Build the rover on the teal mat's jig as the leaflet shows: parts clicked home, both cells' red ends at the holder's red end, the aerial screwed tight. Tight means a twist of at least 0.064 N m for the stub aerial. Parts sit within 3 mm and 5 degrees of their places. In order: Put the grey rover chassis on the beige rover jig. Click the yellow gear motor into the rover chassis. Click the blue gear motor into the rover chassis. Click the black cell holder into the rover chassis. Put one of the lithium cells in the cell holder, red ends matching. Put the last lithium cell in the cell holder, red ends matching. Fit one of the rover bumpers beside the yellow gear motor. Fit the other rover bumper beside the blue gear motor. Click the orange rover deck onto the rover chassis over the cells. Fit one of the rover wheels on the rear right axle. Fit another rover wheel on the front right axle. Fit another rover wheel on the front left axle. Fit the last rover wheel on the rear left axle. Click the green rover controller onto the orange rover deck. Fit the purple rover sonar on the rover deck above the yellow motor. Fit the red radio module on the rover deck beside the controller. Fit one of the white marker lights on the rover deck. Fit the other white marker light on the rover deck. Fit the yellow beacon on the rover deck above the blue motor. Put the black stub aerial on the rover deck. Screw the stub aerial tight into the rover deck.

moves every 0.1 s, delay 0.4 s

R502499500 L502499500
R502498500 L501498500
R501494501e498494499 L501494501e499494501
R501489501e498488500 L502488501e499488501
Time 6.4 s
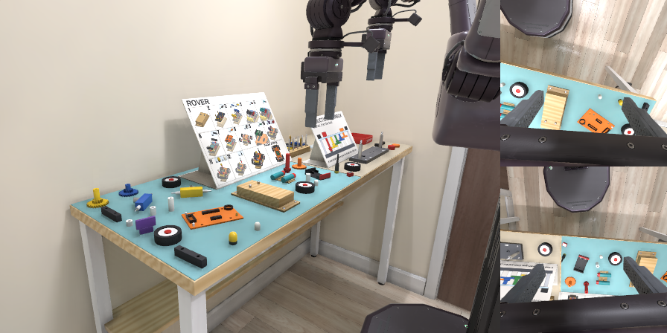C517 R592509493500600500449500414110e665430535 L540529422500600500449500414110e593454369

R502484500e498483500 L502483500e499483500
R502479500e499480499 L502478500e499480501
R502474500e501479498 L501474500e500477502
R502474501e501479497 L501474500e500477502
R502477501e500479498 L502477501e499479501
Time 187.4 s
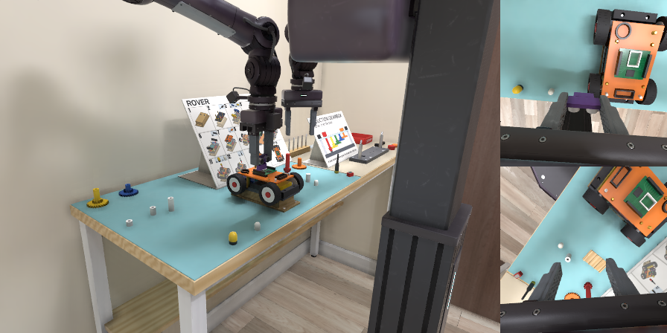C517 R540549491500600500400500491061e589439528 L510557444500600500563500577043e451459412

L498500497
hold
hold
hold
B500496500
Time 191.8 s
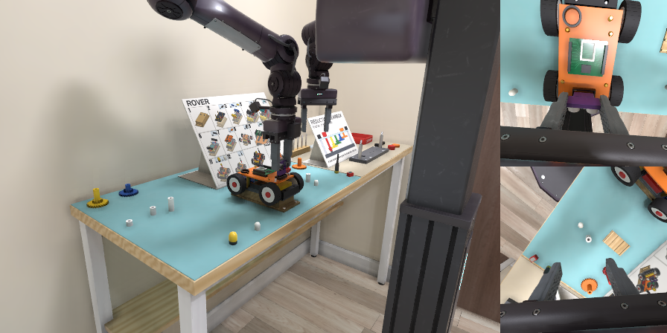C517 R554549505500600500400500491061e603439542 L524565458500600501564500577043e465464426

L500504499
L500504499
L500503499500500500500
L500500499
hold
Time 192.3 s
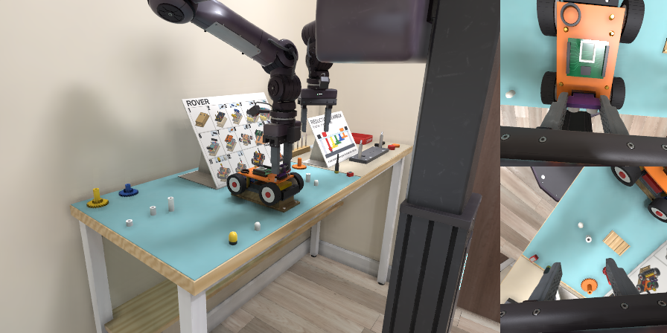C517 R554549505500600500400500491061e603439542 L524568458500600500564500577043e466465426

hold
hold
hold
hold
L500500499500500500514
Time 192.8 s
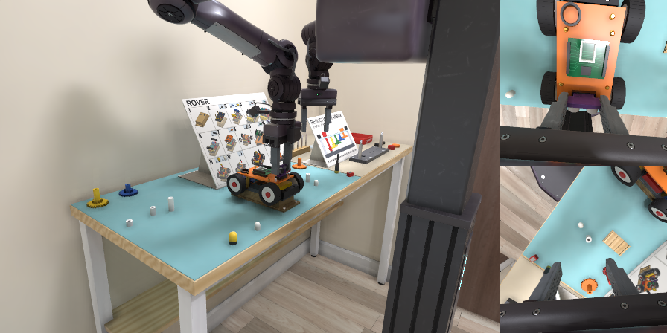C517 R554549505500600500400500491061e603439542 L524568458500600500564500577043e466466426

L500500499500500500510
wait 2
R500499499500501500473
R505502500500512500500e511512501 L501494498
R511506503500528500500e526528500 L501486498
R516508504500539500500e535535498 L498479496
R516507505501544500500e531528495 L493474492
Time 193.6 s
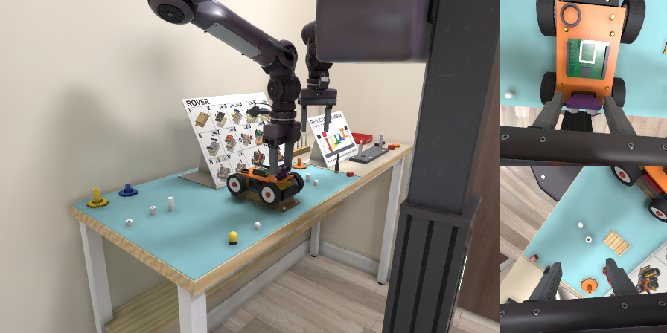C517 R554549505500600500400500491061e603439542 L523568458500600500564500577053e466466426

R514506505501546500500e521512495 L483475482
R511506504501546500500 L471479471
R509505502501545500500 L464482464
R510505502500546500500e518509493 L460485460
R511505503500546500500 L460487459
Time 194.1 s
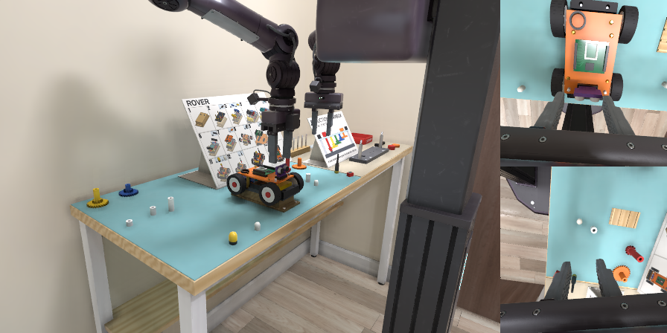C517 R561553508500600500414500552034e617451541 L522558456500600500564500577053e463460424

R512505504500546500500 L461487459
R511505503501546500500 L464487462e497487431
R510505502501546500500 L466489465e504490436
R509505503500545500500 L470494470e508496446
R509504504500545500500 L475499475e509498457
